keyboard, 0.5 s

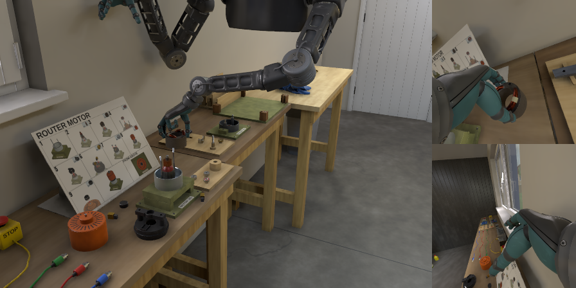R -314 147 1404, 20 66 -72, -82 -29 -49, 96, tips 15 -12 123, 21 106 124, 4 106 125, -13 107 122. L -157 590 1447, 0 100 0, 100 0 -4, 74, tips 15 -4 125, 24 -93 126, 6 -93 125, -11 -43 56. Base. Camera 1548, 0 40 92, 100 1 0

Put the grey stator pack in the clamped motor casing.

L> d29 r33 s28 e20 x15
